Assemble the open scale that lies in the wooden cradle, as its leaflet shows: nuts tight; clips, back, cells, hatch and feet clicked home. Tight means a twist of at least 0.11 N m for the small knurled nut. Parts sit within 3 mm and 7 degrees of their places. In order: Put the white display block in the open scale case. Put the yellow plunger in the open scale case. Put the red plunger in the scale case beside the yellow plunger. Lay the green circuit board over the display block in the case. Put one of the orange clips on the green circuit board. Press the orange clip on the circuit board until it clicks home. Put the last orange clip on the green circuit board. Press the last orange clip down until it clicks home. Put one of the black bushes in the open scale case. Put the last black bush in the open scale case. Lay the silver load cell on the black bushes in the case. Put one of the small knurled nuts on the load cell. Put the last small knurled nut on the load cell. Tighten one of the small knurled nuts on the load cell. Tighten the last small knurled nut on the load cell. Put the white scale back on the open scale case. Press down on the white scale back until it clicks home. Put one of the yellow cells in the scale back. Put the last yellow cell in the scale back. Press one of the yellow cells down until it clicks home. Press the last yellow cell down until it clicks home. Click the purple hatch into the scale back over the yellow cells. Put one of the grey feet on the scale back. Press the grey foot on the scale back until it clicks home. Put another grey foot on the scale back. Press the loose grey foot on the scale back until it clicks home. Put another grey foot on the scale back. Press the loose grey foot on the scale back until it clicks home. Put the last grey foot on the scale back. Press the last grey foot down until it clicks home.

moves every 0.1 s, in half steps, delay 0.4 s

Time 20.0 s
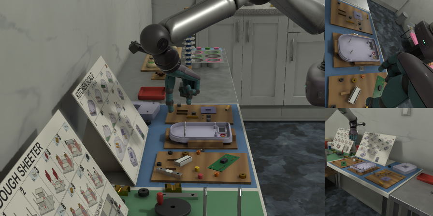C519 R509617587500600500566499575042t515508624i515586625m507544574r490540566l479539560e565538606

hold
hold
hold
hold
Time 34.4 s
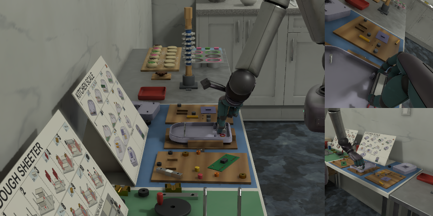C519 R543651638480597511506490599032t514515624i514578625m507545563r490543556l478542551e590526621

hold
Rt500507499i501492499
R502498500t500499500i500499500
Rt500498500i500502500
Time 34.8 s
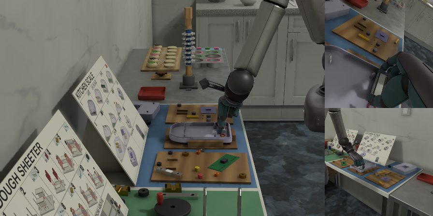C519 R543651638481598510507491599032t514515624i514578625m507545563r490543556l478542551e590526621

Rt500496500i500504500
Rt500496500
Ri500503500
Rt500495500i500503500
R502500502i500504500
Rt500494500
Ri500505500
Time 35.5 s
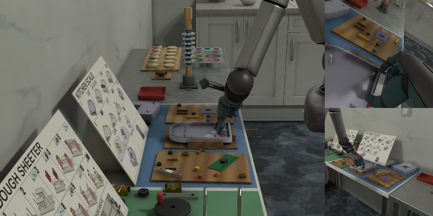C519 R543651638481598510507491599035t514513624i514581625m507545563r490543556l478542551e590526621

Rt500493500i499506500
Rt500492500
Rt500491500i499507500
hold
Rt500490500i500508500
Ri500509499
Rt500489499
Ri499510499
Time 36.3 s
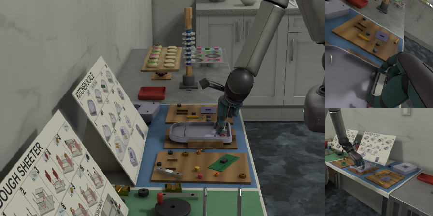C519 R543651638481598510507491599035t514512624i514581626m507545563r490543556l478542551e590526621

Rt499488499
R502498500i499509500
R502492500
R502482500i499510500
R503474505t499500500i501504500m500499511r500497510l501497509
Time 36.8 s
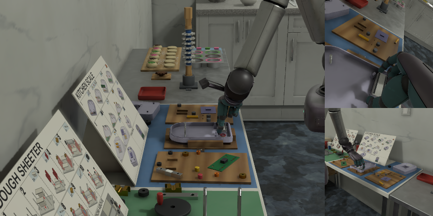C519 R543651638481598510507491599039t516510624i514582625m507545563r490543556l478542551e590526621

R503470505t501505501i501499500
R504476503t501506501i501496500
R502484500t501506500i501495500
hold
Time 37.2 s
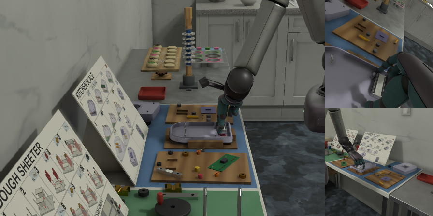C519 R543650638481598510507491599051t514501624i513589625m507545563r490543557l478542551e591525621

Rt500501500
Rt501512499i501486499m500500499r500500498l501500499
Rt500501500i499500500m500500501r501500500l501500500
R502496500t500503500i500497500
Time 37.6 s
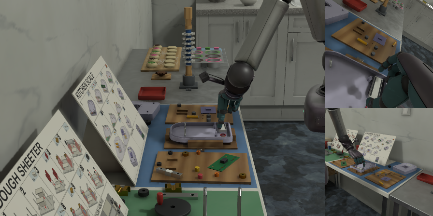C519 R543646638481598510507491599041t515508624i515584625m507544574r490540566l478539559e594523623

R502488500t499510500i499490500r500500501
R500480498t500511500i500488500
R497476483500494498500t500511500i500495500
R490478464499484496500t500503500i500496500
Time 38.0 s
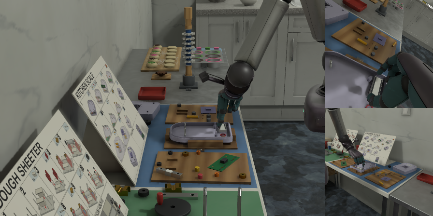C519 R543646638481598510507491599032t516514624i515578625m507544574r490540565l479539559e594523623

R482484436499474494500t500502500i500497500
R473490415497466493500
R468494398497458491500t501511498i502489497m500500498r500500498l500500499e490510486
R465498391497456491500t500504499i501495499m499500500r500500499l500501500
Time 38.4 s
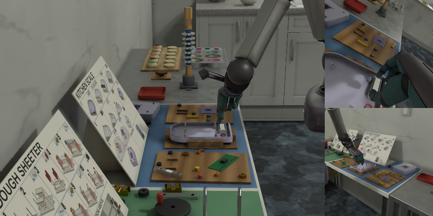C519 R542643636482598510506491599016t515525624i515569625m507544574r490540566l479539559e596522623

R463498387498454489500t501513496i502488496m500500498r500500498l500501498
R464498385496454489500t499496501i498506501m500500501r500500501l500500501
R464498385498452489500i498508502
R464498385499452492500
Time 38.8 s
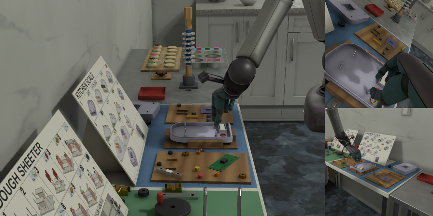C519 R538642622485599505485492599006t516531623i516560624m507544573r490540565l479539559e597522621

R462498385499452492500
R462500385499454492500i500501500
R464504385501454492500
R465510389501456492500e464536470
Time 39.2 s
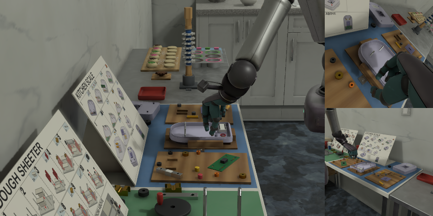C519 R531642602490600501459495591009t515530624i515564625m506544574r490540566l479539560e593525618

R471526402501460492500
R476540423501468494500
R486548451499480496500
R492544474498490498500
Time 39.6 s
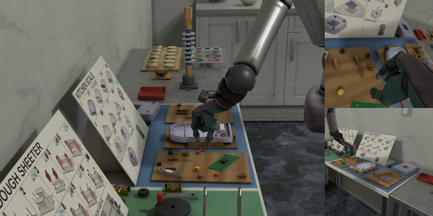C519 R525642583496600499436498577012t515528624i515565625m506544574r490540566l479539560e589529613

R499530492500496498500
hold
hold
hold
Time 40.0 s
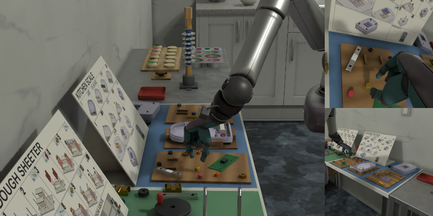C519 R521649570500600500424500565012t515528624i515565625m506544574r490540566l479539560e583536607

hold
R502508502
R502518502
R502522502
R502518500
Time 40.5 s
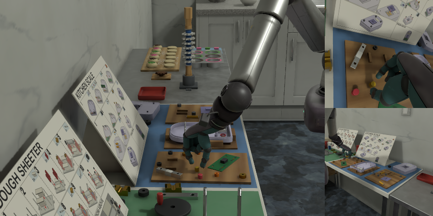C519 R520652570500600500423500564012t515528624i515565625m506544574r490540566l479539560e581538606

R504510501
R504504501
hold
hold
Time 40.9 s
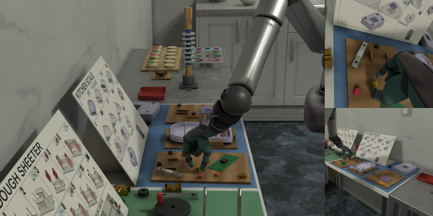C519 R520654570500600500423500564012t515528624i515565625m506544574r490540566l479539560e580539605

Rt500505500i500496500
hold
Ri500496500
Rt500504500i500495500
Rt500504500i501495500
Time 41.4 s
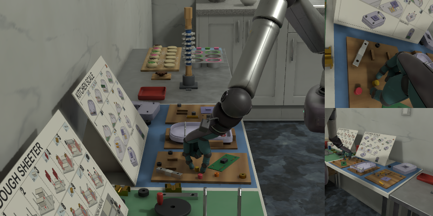C519 R520655570500600500423500564012t515528624i515565625m506544574r490540566l479539560e580540604

Rt500504500i501494500
Rt500500499i500498500
Rt501504499i501494498m500500499r500500499l500500499
Rt501507498i501492497m500500497r500500497l501500497
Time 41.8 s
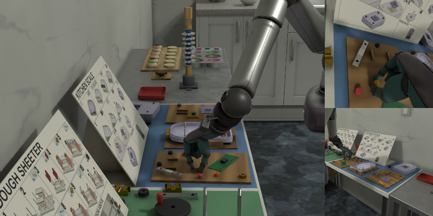C519 R520655570500600500423500564004t515534624i515561626m506544574r490540566l479539560e580540604

hold
Rt500508498m500500497r500500497l501500497
R502494502m500500497r500500497
R502488502m500500497r500500497l500500498
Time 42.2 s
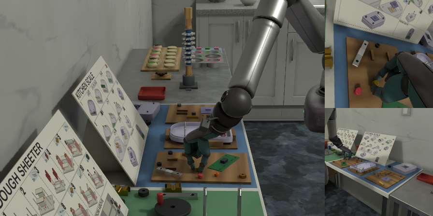C519 R520655570500600500423500564002t515534624i516559626m506544574r490540565l479539559e580540604

R501470504
R505450509500496500500t501507498i501493498m500500497r500501498l500501498
R514438527500482500500
R523434546500466500500
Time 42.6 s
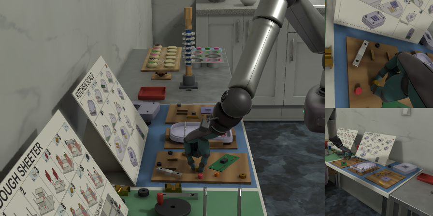C519 R521655570500600500423500564001t515535624i516559625m507544570r490540561l479539556e580540604

R537446575500448500500m500500497r499501498l500501499e560424582
R545462596500434500500e572424593
R553480612500424500500e579430592
R557492614500420500500e580442582
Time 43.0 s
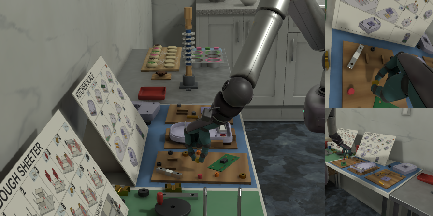C519 R521648572500600500420500560001t515535624i516559626m507544567r490541559l479540554e583535608

R556498606500424500500
R554500596500430500500e558468568
R549502587500438498500e540480577
R543504576500446498500
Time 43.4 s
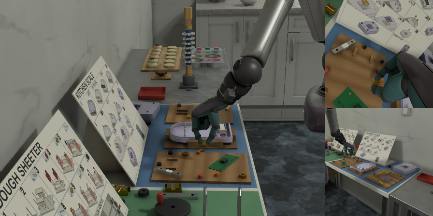C519 R528641588500600500403500526001t515535624i516559626m507544564r490541558l478541553e594523622

R538506567500454498500
R533506562500456498500
R531510562500458498500
R530524566500456500500
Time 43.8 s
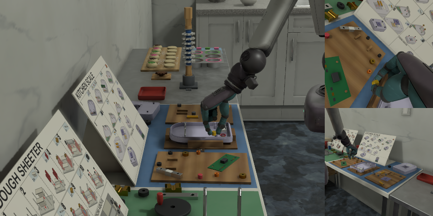C519 R536641604500600500401500486001t515535624i516559626m507544564r490541558l478541553e605517634

R527534561500460500500
R519540544498470502500
R510536524e477546581
Re481530546
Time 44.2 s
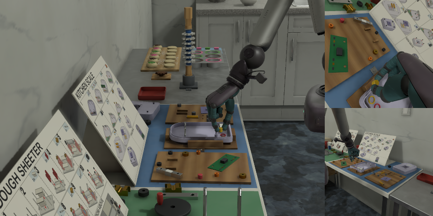C519 R542643614501600501408501461001t515535624i516559626m507544564r490541558l478541553e607517651

R504510503
hold
hold
hold
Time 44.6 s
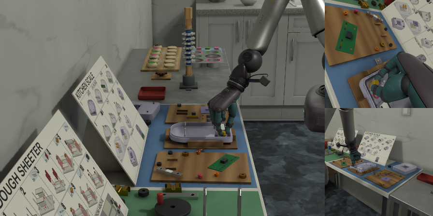C519 R544650621500600500415500447001t515535624i516559626m507544564r490541558l478541553e604525671

R500500502
R500502502
R500504502e495508507
R502504500e494510511
R502506500e494510511
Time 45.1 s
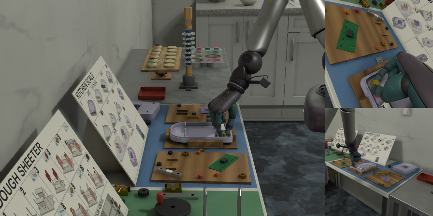C519 R545650621500600500415500447001t515535624i516559626m507544564r490541558l478541553e603527673

Re494510511
hold
R502500500
R502500500
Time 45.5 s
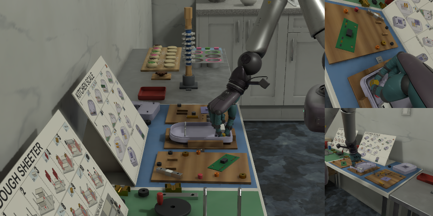C519 R544651621500600500415500447001t515535624i516559626m507544564r490541558l478541553e602527674

hold
hold
hold
Rt501505498i501495498r500501500
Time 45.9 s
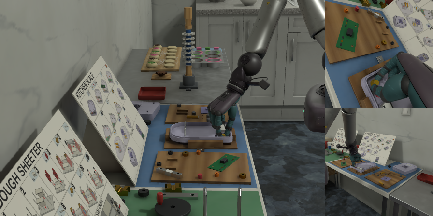C519 R544652621500600500415500447001t515535624i516559626m507544564r490541558l478541553e602529676

Rt500502500i500498500
Rt500499500i500501500r500499500
Rt500497500i500503500r500499500e502502502
Rt500497500i500503500
